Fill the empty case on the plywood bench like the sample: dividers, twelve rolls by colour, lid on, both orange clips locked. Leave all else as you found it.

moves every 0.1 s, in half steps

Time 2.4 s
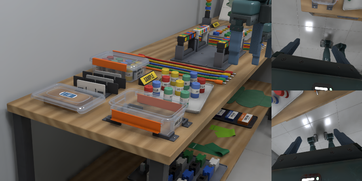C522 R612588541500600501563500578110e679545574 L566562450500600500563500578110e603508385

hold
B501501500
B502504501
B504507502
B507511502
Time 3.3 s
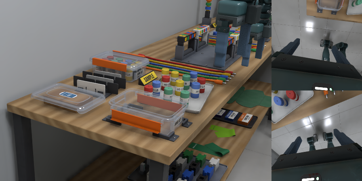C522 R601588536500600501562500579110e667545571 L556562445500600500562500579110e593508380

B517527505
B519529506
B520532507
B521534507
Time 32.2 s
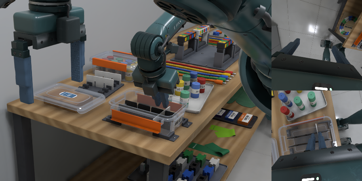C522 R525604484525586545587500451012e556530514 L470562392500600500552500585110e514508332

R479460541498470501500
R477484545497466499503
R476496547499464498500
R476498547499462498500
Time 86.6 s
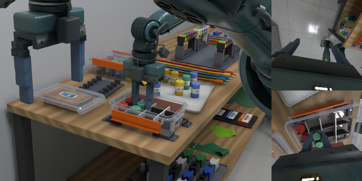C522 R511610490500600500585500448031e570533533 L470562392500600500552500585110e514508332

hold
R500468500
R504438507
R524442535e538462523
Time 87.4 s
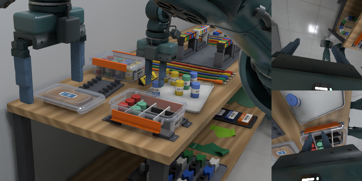C522 R522599507499600500585500448031e586527544 L470562392500600500552500585110e514508332

R558504589500500500503
R559506591
R560506590501500497507e582504526
R560506590
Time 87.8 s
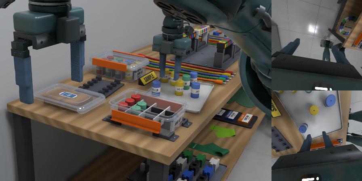C522 R535600527500600499585500448039e605529551 L470562392500600500552500585110e514508332

R558508589500500500505
R559510591
R557508587502502499503
R547506574
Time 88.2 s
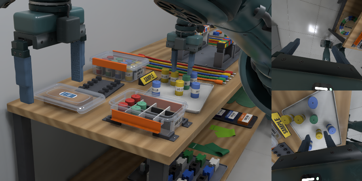C522 R548602546500600499585500448047e622533554 L470562392500600500552500585110e514508332

R536506558
R522504531
hold
hold
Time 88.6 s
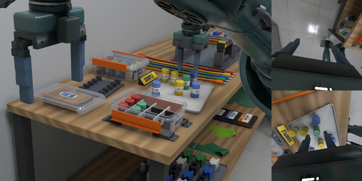C522 R553603554500600500585500447047e627535554 L470562392500600500552500585110e514508332

hold
R497518499500500500494
R497534499e494504501
R499536498e494504501
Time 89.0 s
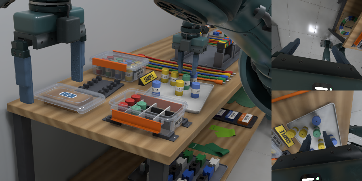C522 R552605554500600500585500448041e626535555 L470562392500600500552500585110e514508332

R501526497e496502500
R499516498
hold
R500500500
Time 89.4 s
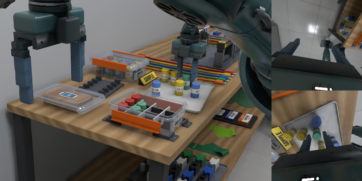C522 R552610554500600500585500447041e625536555 L470562392500600500552500585110e514508332

R500500500500498500482
R500498500
hold
hold
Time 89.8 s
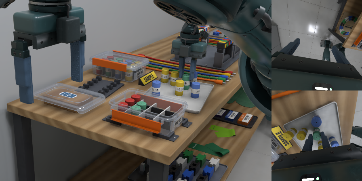C522 R552610554500600500586500448027e625536555 L470562392500600500552500585110e514508332

hold
hold
R500464500500500500495
R499428498
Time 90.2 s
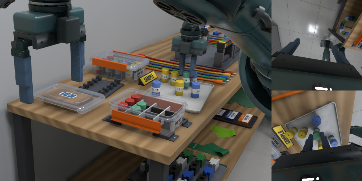C522 R552605554500600500586500448026e626535555 L470562392500600500552500585110e514508332

R492410489
R481418474
R463448445500500500500
R448482421e443474495
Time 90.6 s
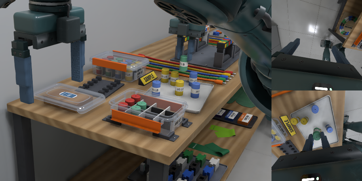C522 R547591545500600500586500448026e623530554 L470562392500600500552500585110e514508332

R442500411e427476492
R440502410e423480488
R441502409e420484482
R441500409e420486478
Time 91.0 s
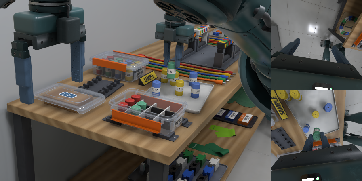C522 R534591525500600500586500448026e606525551 L470562392500600500552500585110e514508332

R440500412e419488473
R440500412e416490466
R442502411e416490459
R444504414
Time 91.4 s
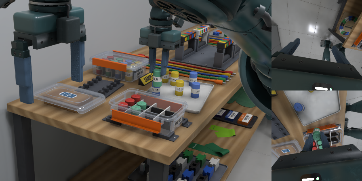C522 R521591506500600500586500448026e588523543 L470562392500600500552500585110e514508332

R455516434
R472530456
R487524480
hold
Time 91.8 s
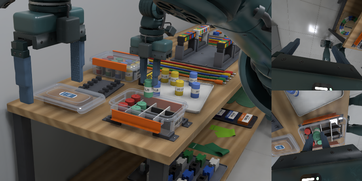C522 R516596498500600500586500448026e578524538 L470562392500600500552500585110e514508332

R500500500
hold
R500504500
R498520501
R498538501
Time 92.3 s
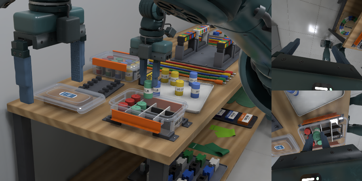C522 R516597498499600500586501448026e578525538 L470562392500600500552500585110e514508332

R500548500
R500550500
R500542500
R500534500500500500510
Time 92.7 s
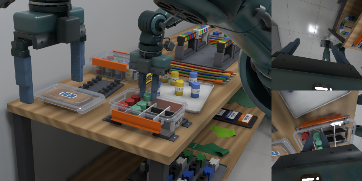C522 R516608498500600500586500448026e576530538 L470562392500600500552500585110e514508332

R500518500500500500505
R500506500
hold
hold
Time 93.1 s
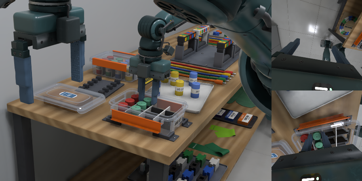C522 R516610498500600500586500448031e576532538 L470562392500600500552500585110e514508332

hold
R500468500
R501440506
R509444538e531470515
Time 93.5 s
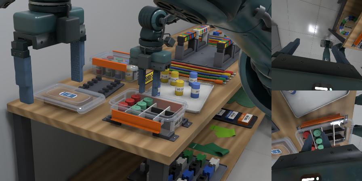C522 R516602499499600500586501448031e577529538 L470562392500600500552500585110e514508332

R517468573500502500503e547482527
R524490594
R525504600500500500510
R525510600
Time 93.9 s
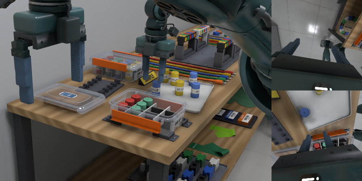C522 R521600519499600500585501448042e588528545 L470562392500600500552500585110e514508332

R524514598500500500505
R521514584
R516510562
R507504533
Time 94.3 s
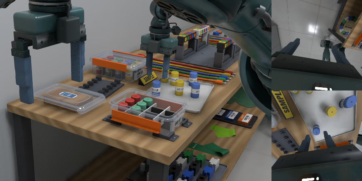C522 R525602536499600499585500448047e597531550 L470562392500600500552500585110e514508332

R501502511
hold
hold
R501518497500500500494
R502534495e493508499
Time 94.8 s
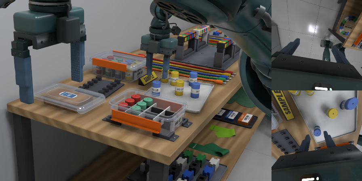C522 R525604536499600500585501448043e597532550 L470562392500600500552500585110e514508332

R503536496e493510499
R499526498e493510499
R500516500e495504498
Re497500499
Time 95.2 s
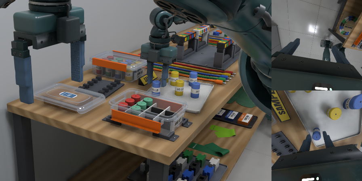C522 R525610535499600500585500448041e596533550 L470562392500600500552500585110e514508332

hold
R500500500500500500482
R500500500
hold
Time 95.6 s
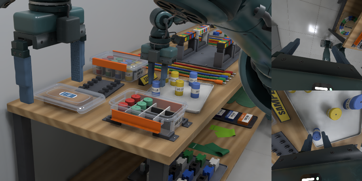C522 R525610535499600500585500448028e596534550 L470562392500600500552500585110e514508332

hold
hold
hold
R500468500500500500495
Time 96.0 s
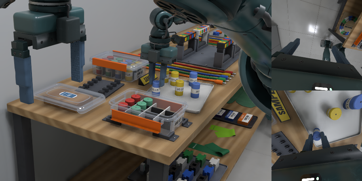C522 R525609535500600500585500448026e596534550 L470562392500600500552500585110e514508332

R500434500
R498414492
R496416480
R491444450
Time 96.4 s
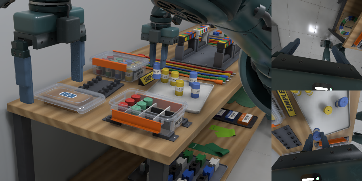C522 R524592532499600500585501448026e598527549 L470562392500600500552500585110e514508332

R486476421
R484494404e455482477
R483500402e451482472
R483502402e450486470
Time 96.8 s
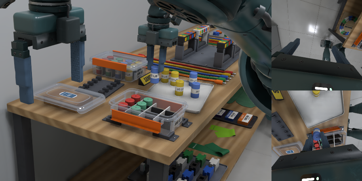C522 R521591512500600500585501448026e590523544 L470562392500600500552500585110e514508332

R484500404
R483500402
R483502402
R484502404
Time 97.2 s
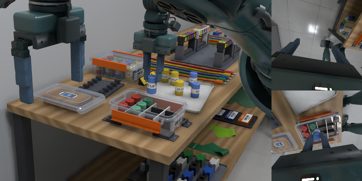C522 R518591491499600500585501448026e578521537 L470562392500600500552500585110e514508332

R484502408
R487518430
R492530456e470508473
R497522481e486504487
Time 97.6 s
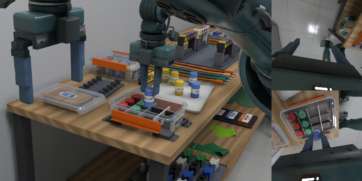C522 R515595477499600500585501448026e569522528 L470562392500600500552500585110e514508332

R500508496e495500496
hold
hold
R500520500499498498500
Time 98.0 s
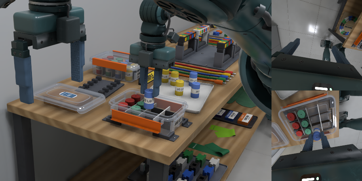C522 R515596477499600500585501448026e568522528 L470562392500600500552500585110e514508332

R500540500
R500550500
R498548501
R500544500
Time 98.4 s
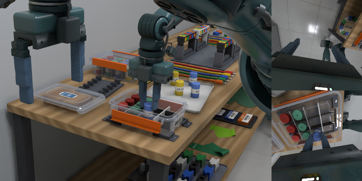C522 R515607477500600500586500449026e566527528 L470562392500600500552500585110e514508332

R500534500500500500510
R500518500500500500505
hold
R500500500
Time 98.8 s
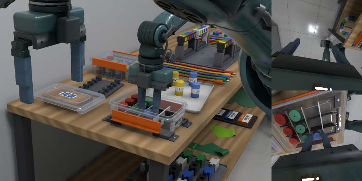C522 R515610477500600499586500448031e565530528 L470562392500600500552500585110e514508332

hold
hold
R500470500
R505442504
R523444529
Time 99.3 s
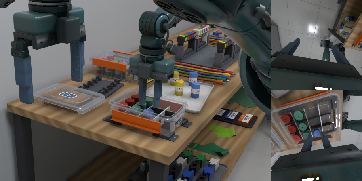C522 R516602478500600499586500449031e567527528 L470562392500600500552500585110e514508332

R542464557
R555484575e570482553
R560498581
R560502581
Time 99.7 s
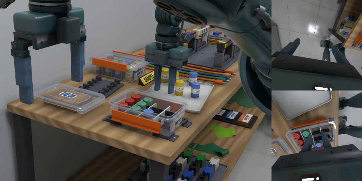C522 R528599494500600499586500448031e582523540 L470562392500600500552500585110e514508332

R560504581502500499503
R561506583
R561506583500500500505
R560506581e593510529
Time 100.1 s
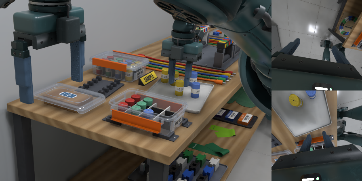C522 R541600513499600499586500449039e601526550 L470562392500600500552500585110e514508332

R561508583502500499505
R560510581
R559510579500500500503
R550508566
